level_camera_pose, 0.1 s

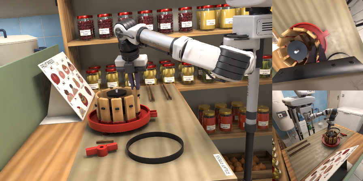R -23 262 988, 7 97 25, 96 0 -27, 9. Base. Camera 432, -2 27 96, 100 8 0
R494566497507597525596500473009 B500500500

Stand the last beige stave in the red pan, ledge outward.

R494568497507597525596500473000
